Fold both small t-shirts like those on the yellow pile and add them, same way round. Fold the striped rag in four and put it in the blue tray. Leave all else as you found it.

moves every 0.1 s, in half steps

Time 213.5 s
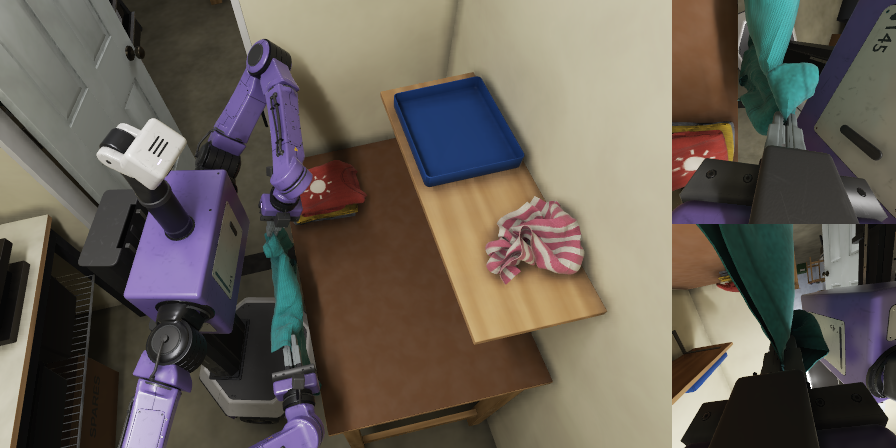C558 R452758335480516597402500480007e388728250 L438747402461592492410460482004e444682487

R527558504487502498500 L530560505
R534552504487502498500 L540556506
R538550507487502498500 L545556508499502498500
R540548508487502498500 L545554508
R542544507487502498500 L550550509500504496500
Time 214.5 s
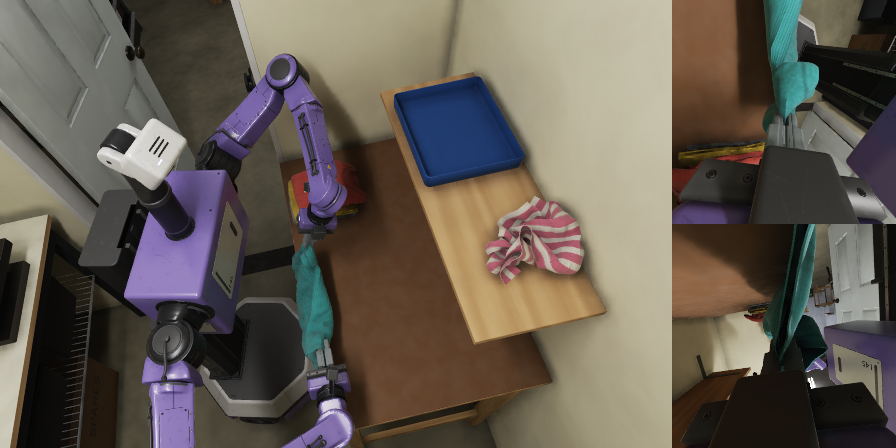C558 R470778338483532593402500482007e411728250 L460769405467594494407466486004e454692485

R552524508491504500500 L567530512500504484500
R549524508493504499500 L566530510500504484500e515518494
R549520508493504499500 L567528512502506483500
R550518509495504498500 L569526511504506482500
R550518509495504498500 L572524512504506482500
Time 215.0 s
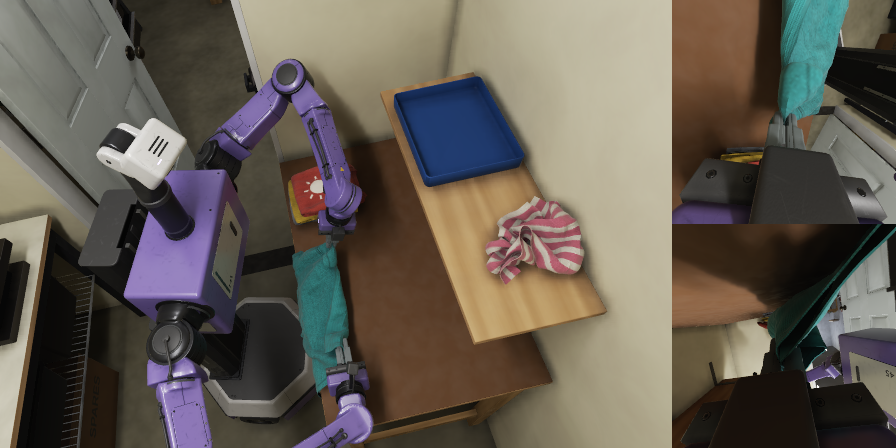C558 R481783340485537592401500484007e422727253 L475775408478598496403478489004e457695484

R550518509495504498500e541508517 L572522512503504480500
R550518509493504499500 L570524512501504481500
R551516511493506499500 L570524512501506481500
R551516511495506498500 L570524512503506480500e514518492
R550516509495506498500 L572522512503506480500e514518492
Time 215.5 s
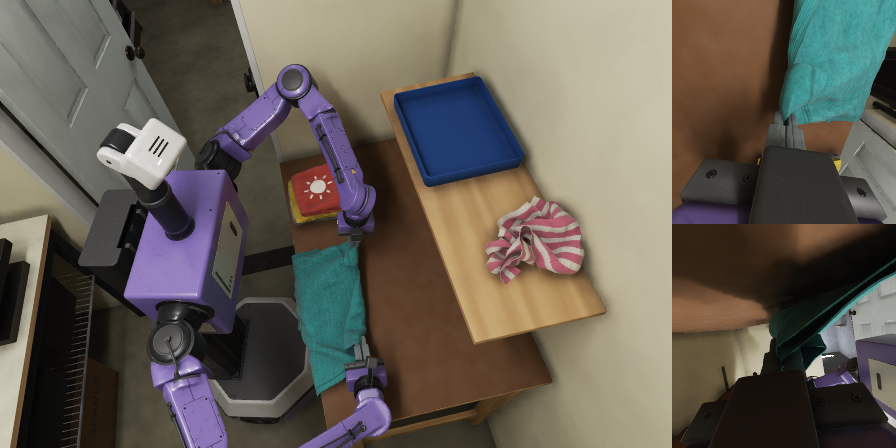C558 R493787342488541590401500487007e432728258 L491781410492600499401492493004e460697481

R550516509495504498500 L572522512505504479500e514520492
R550514512496504500500 L572522512505506479500e512514489
R550514514496504500500 L572520512504506478500e510512490
R550512514496504500500 L572520512504506478500e511510487
R552512513496504497500 L572520512506506477500e512514489
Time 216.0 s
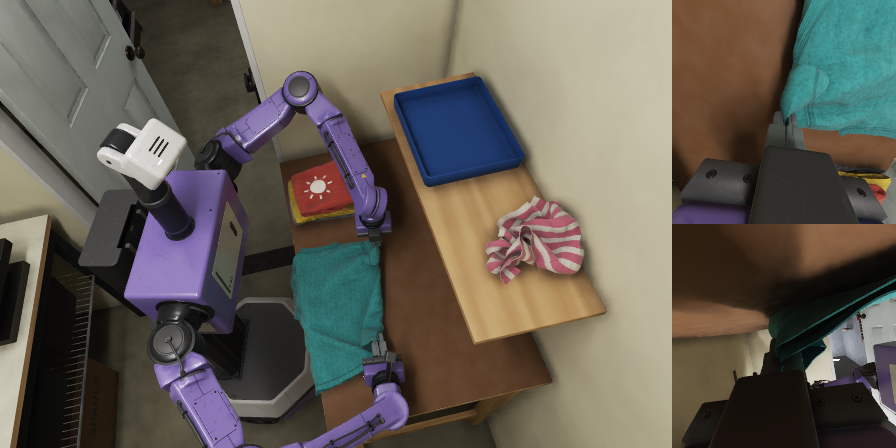C558 R504790345491544589400499490007e441730263 L508786413508600502400508498004e463701479

R552512513497504499500 L570522512506506477500
R552514513497504499500 L570522512506506477500
R550514514496506500500 L573520513504506478500
R550514514 L572520512505506479500
R549514515496506500500 L570520512506506481500e513522486
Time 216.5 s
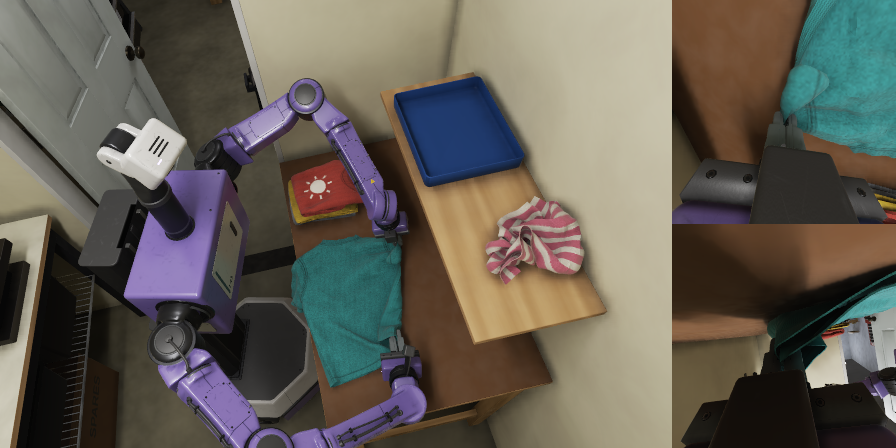C558 R515793347494546588400500493007e449731271 L522790416523597505403523502004e466704476

R549512515497506499500 L569522511506506481500e515526485
R547512516497506499500 L570524512505506484500
R546512514497506499500 L569522511505506484500
R544514515496506500500 L569522511505506484500
R544514515496506500500 L569522511505506484500
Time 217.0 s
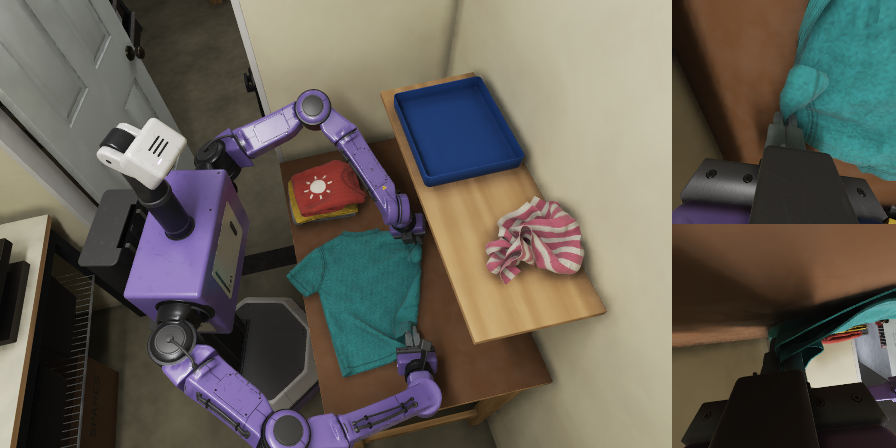C558 R527796351497549587400500497007e456734279 L540796418537593508407536509004e469710471

R544514515497506499500 L567522512505506484500e513532482
R539512513497506499500 L558518510504506486500
R530508509 L543514509503504489500
R516504505 L525506505
hold
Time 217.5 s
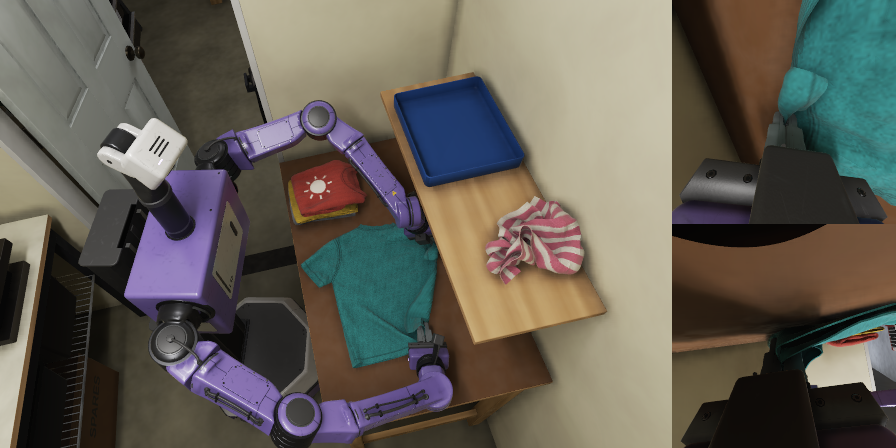C558 R535798354500550586400500500007e460736286 L552799421545589509411544513004e472715468

L502500499501502497500
hold
L500500500
hold
R504498498 L499500503
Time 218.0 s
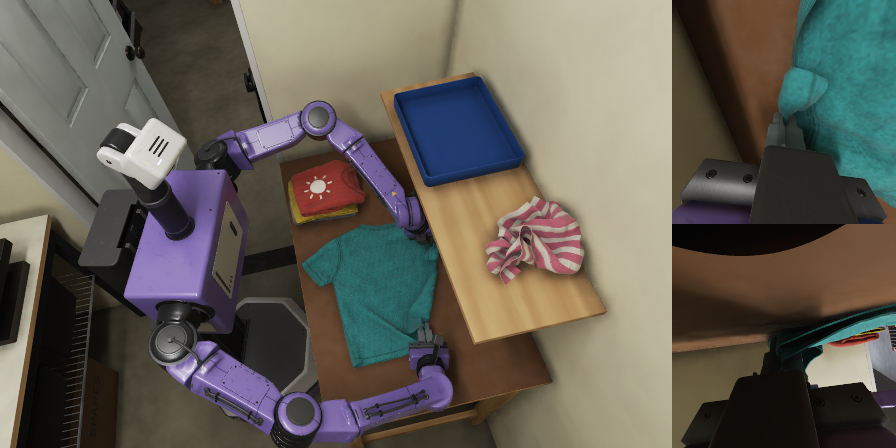C558 R535798354500550586400500501007e460736286 L552799420546588509412544514004e472715468

R509498495 L501500506500498500500
R515500490 L501498511
R518500488500498500500 L503498514497496499500
R519500485 L501498515
R520500487500498500500 L501498515497496499500
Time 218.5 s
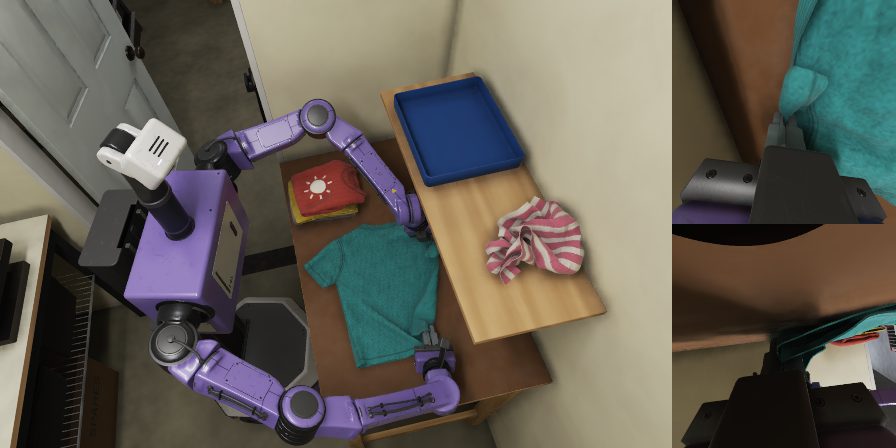C558 R538798351499550587400500499007e462738290 L552799423546588509411545512004e471715469

R521500484500498500500 L500498518
R521500484 L500498518500496500500
R518500486500498500500 L501498515
R512502489500498500500 L501498511500498500500
R506500494
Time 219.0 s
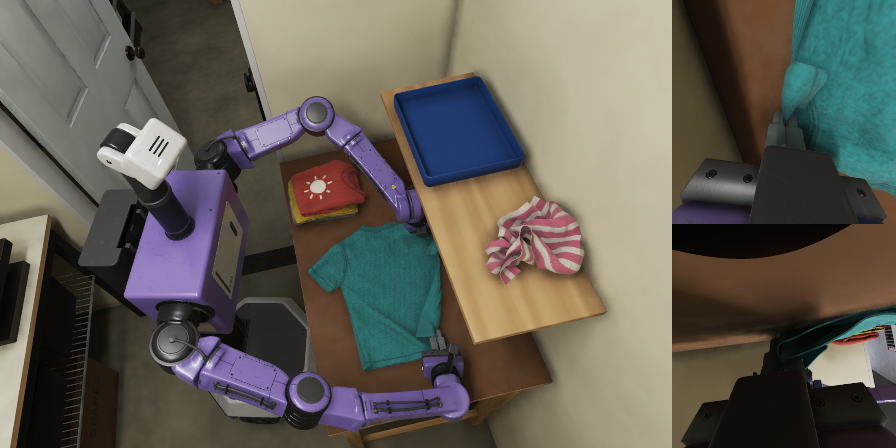C558 R542798348498550587400500498007e464741297 L552799426546588510411545510004e470714471

hold
hold
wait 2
R502498499498504505500 L497492499497498499500
R502498499497508511500 L493484499496496500500
R504498498497516520500 L487472498494492501500
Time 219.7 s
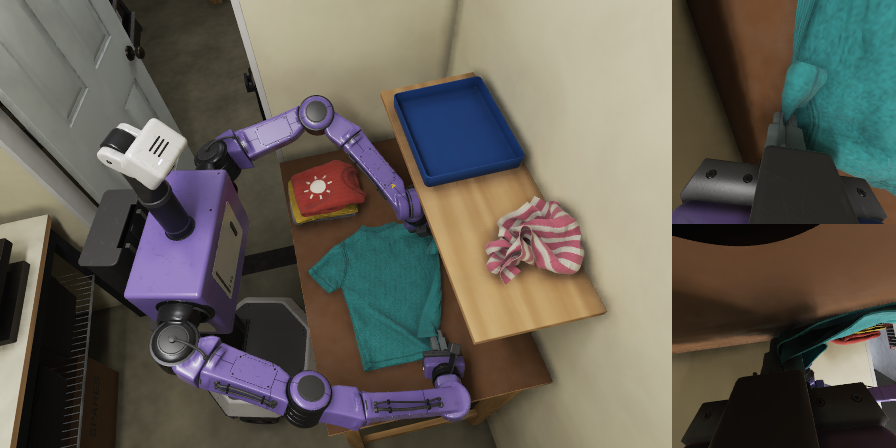C558 R542798348498550586400497500007e465741298 L552798426546588509411545508004e470713472

R504498498496520527500 L484464495495490503500
R504498498495522530500 L483458493495488503500e490480512
R504498500495522530500 L480458492493488504500
R504498500495522530500 L476462493494488506500
R504498500497522529500 L468468490493488508500
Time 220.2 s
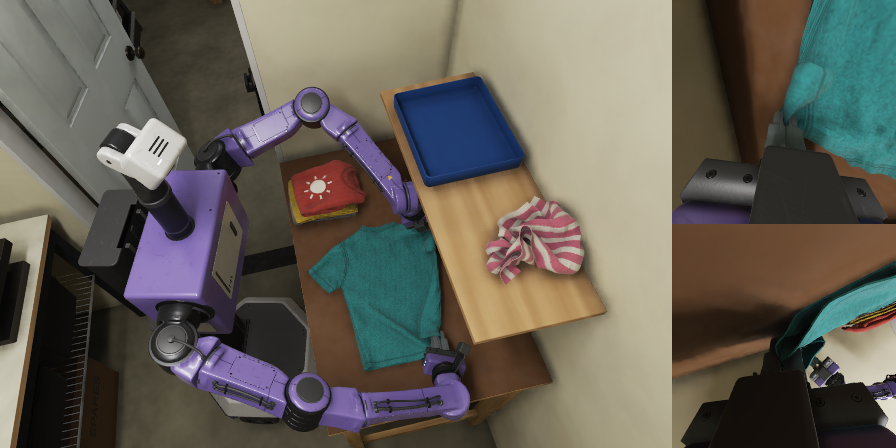C558 R543798348501553585404476516007e465738296 L548789425543590508410543498004e468709474

R504498498496522527500 L464472488494486510500
R504500498496520527500 L461476487492486511500
R504498500496520527500e498498496 L461474487491486509500
R504498500498520526500 L459476488491488509500
R504498500498522526500 L457484487492486511500
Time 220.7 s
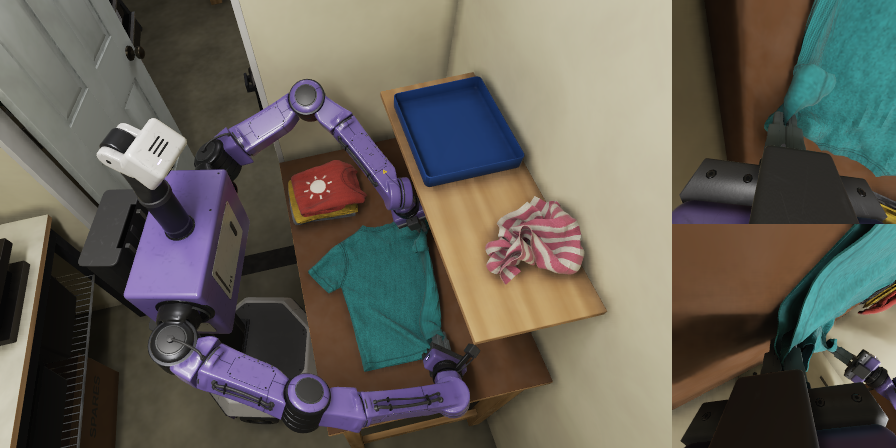C558 R544798348503556583415457532007e464737295 L539783422536593507408536487004e466703476

R504500498498522526500 L454496486492484515500e496494505
R504500500497524529500 L451504485492482518500e497500504
R504500500499524528500 L452506487492482518500
R504500500499524528500 L450506488492482518500
R503498501498522526500 L450508488492482518500
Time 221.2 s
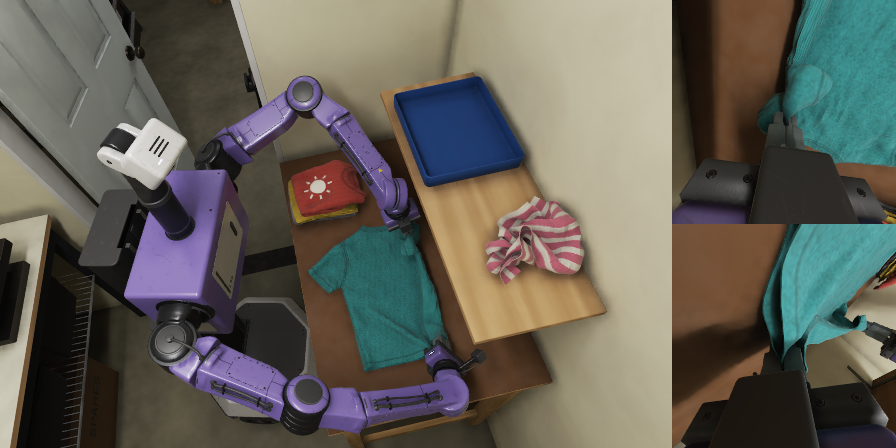C558 R545798348506558582434441546007e464735294 L529783419523597505407524472004e465702477

R503498501496522527500 L454514486493484517500
R503500501496522527500 L459524488495484516500
R504502500499522528500 L463530490495486516500
R504502498499522528500 L466534491494486514500
R502502499499522528500 L466534491494486514500e505518502
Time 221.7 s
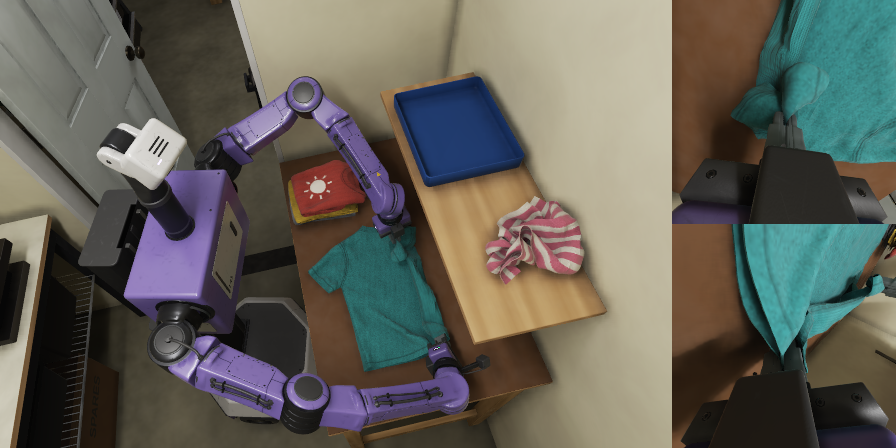C558 R546798348507560579457430557007e465733295 L519788416510599502409510460004e465702476

R502502499498522526500 L468536492496486514500
R503504501500522525500 L477540494498488513500
R503504501499522523500e508480511 L485542497498490510500
R503502501500518521500e509476518 L490538498498492508500
R503500501499514514500e509472518 L493528499498494505500
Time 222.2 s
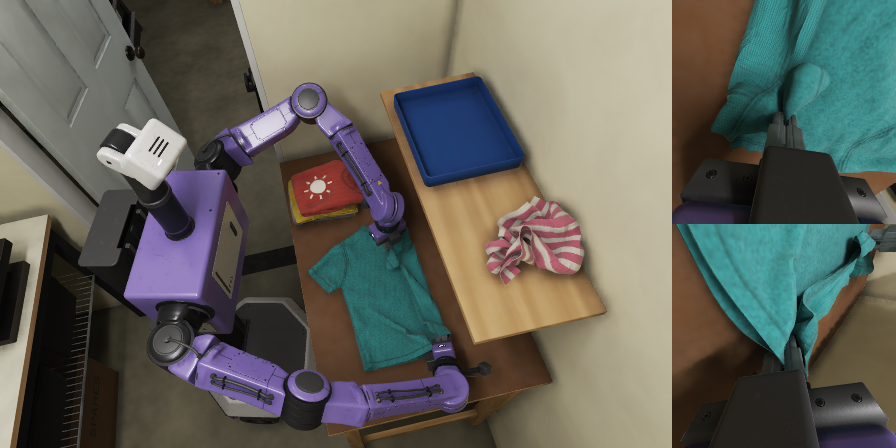C558 R547799348508563578481425563007e466729296 L514797415502600500412502452004e467706475

R502500499500508509500 L496516500
R500500500
hold
hold
L500500500
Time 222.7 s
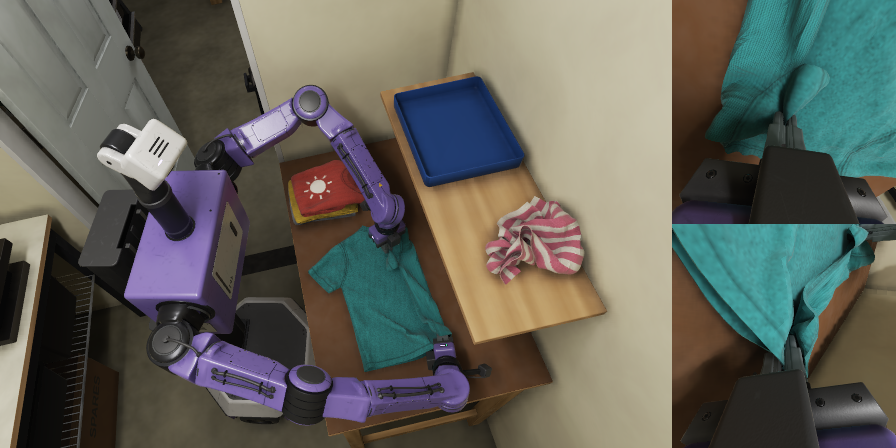C558 R547799348509563577486424563007e467728298 L514799415500600500413500451004e467708475

hold
R500500500499498498500
R499500498497496495500
R499500498496492488500 L497500499
R498498496495486482500 L497502499
R500498496496482480500 L497502499
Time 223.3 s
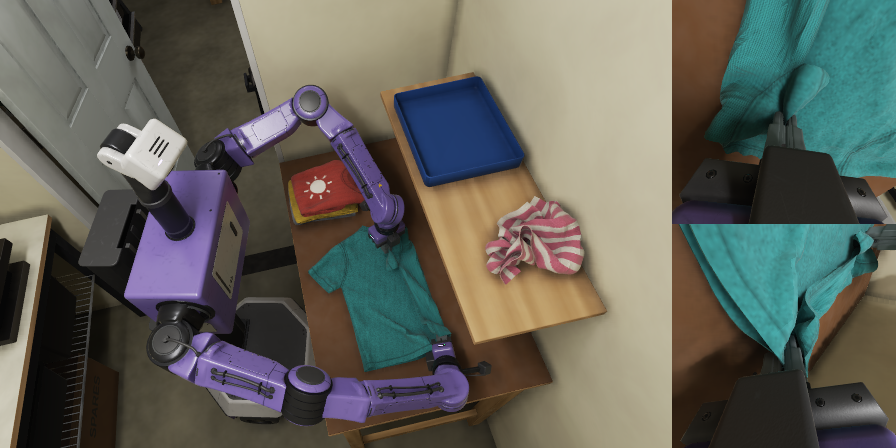C558 R547799347509564576476427564007e466727297 L514799415500600500413500451004e467708475

R500498496495480478500 L497502499
R500500496495480478500 L497502499498500501500
R498500496494480476500 L497502499
R498500496494480476500 L497502499
R498498496495480478500 L495502498
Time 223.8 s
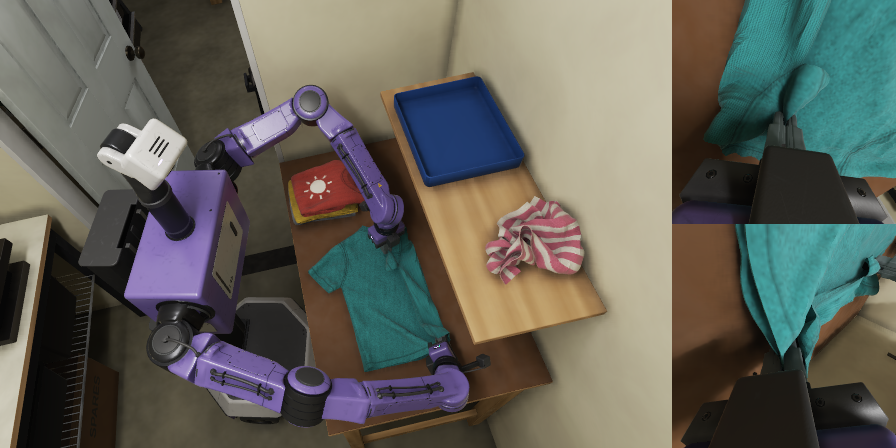C558 R546799347509565575454436561007e466727297 L513800415500600499413500451004e467708475

R497498495493478479500 L495504498
R496496493494478480500
R496496493496478480503 L497504499
R496496493497478481500 L497504499
R496496488498482483508 L496504497
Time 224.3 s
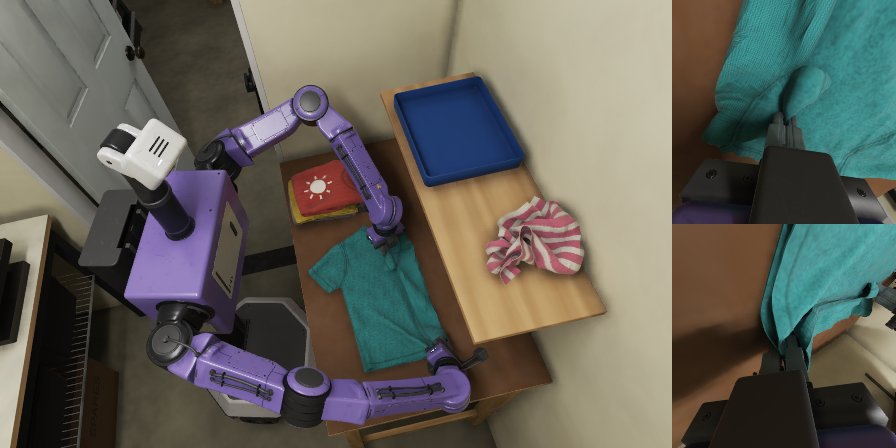C558 R546798345506567574435447554019e466727296 L512801414500600499413500451004e467708475

R499496478496486488500
R502496465497492490500 L497502499
R504496457497494495500
R504496452495496496500
R504496452496496497500
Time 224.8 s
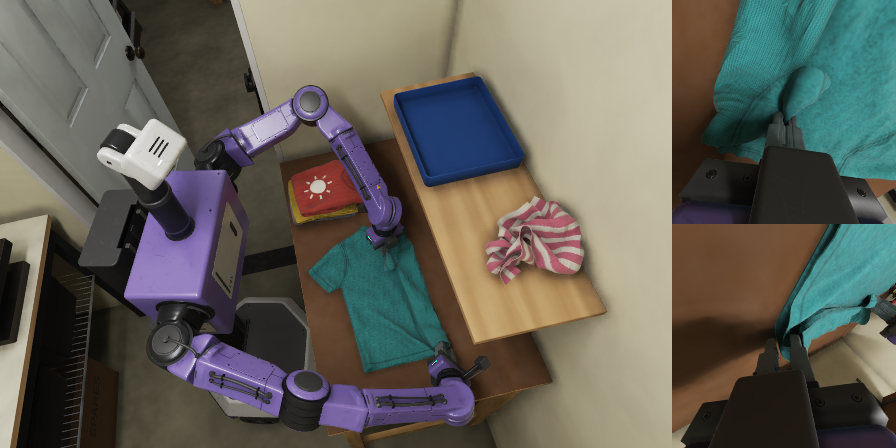C558 R546797337506569572428452551018e466727295 L512801414500600499413500451004e467708475

R502494453493494495500
R499488460489492492500
R495482464485488490505
R490476469482484487500
R490476473482484487500
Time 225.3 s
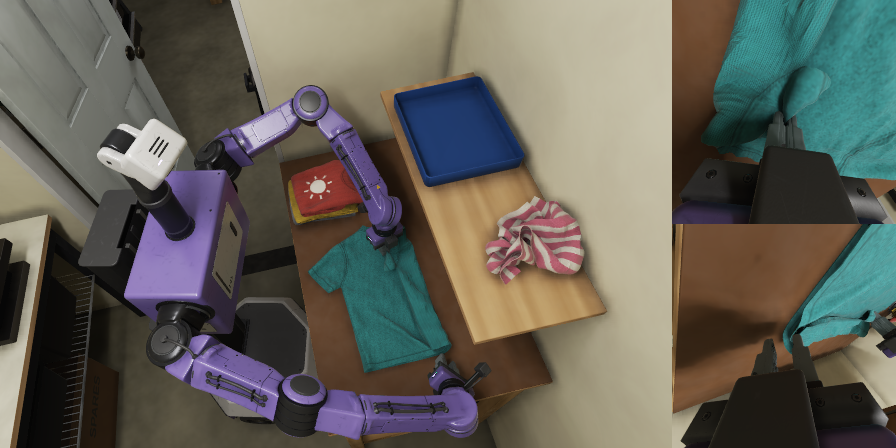C558 R546794328505575566421463549023e464724292 L512801414500600499413500451004e467708475

R491476480483486489500
R494484485489490492500
hold
hold
hold
hold
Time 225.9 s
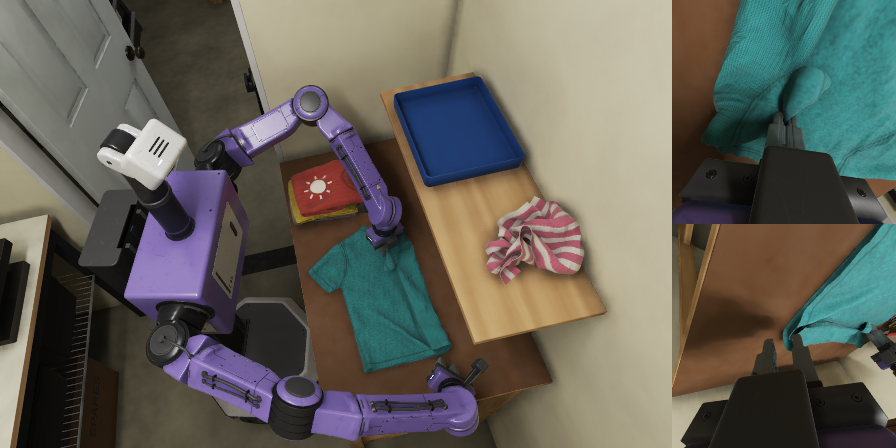C558 R545791326505579561417469546023e463718290 L512801414500600499413500451004e467708475

hold
L500502500
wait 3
L500502500500500500510
L496502497
L493502495500500500509
L490500494
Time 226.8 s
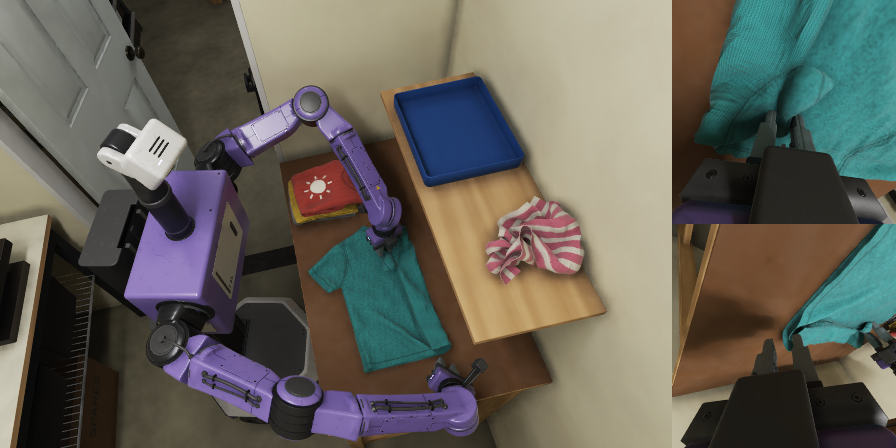C558 R545791326505579561417469546023e463718290 L512801414500600499413500451022e468708475

L488498495500500500508
L488500495
L488500495500500500508
L491502496
L491502496500500500508
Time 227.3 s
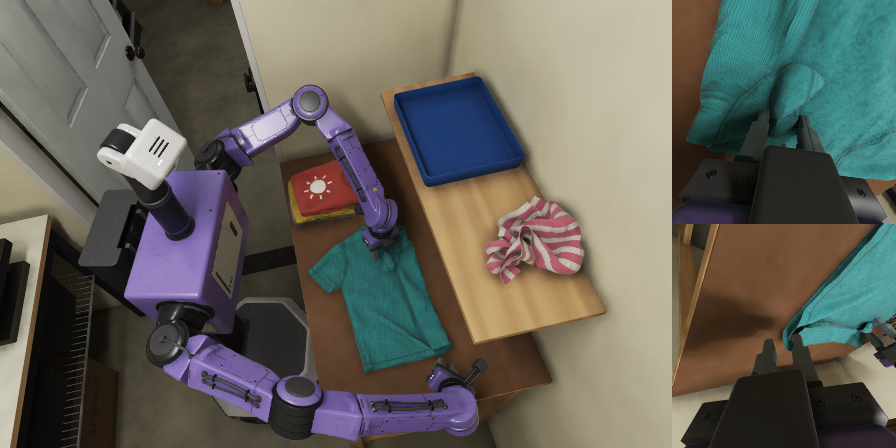C558 R545791326505579561417469546023e463718290 L509801413500600499413500451038e467707474

L490504494
L490502494
L493502495
hold
hold
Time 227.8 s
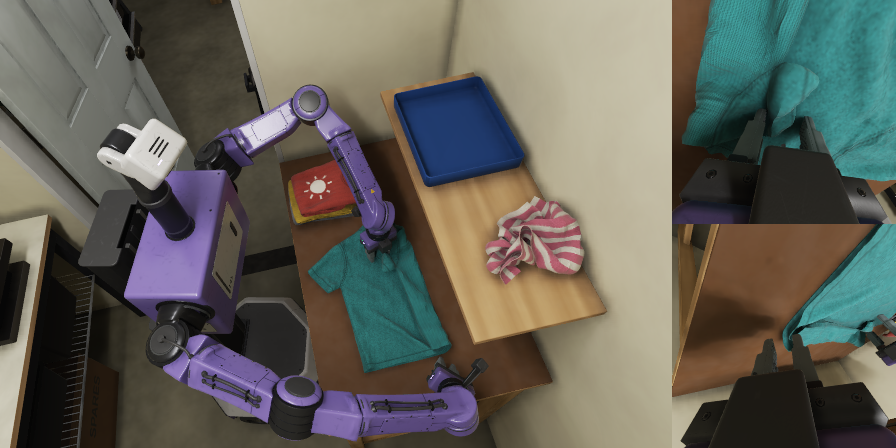C558 R545791326505579561417469546023e463718290 L508802412500600499413500451046e467707474

hold
L498490501
L496478500
L491462500500502500500
L484452500501506502500
L477446499501508502500
